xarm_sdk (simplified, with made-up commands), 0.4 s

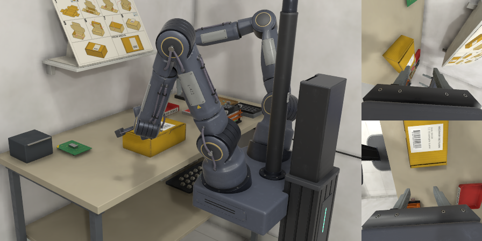R 491 -188 1046, 0 0 -100, 100 3 0, 60. L 418 162 1045, 72 -65 -26, 34 0 94, 60. Base. Camera -617 1252 1604, 58 -74 -35, -78 -62 2
right.set_servo_cartesian([491.4, -188.5, 1046.2, 180.0, 0.1, 91.6])
right.set_gripper_position(464)
left.set_servo_cartesian([418.4, 161.5, 1045.3, 105.2, 12.8, 51.5])
left.set_gripper_position(463)
base.move(0.0, 0.0, 0.0)

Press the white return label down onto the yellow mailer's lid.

finish()
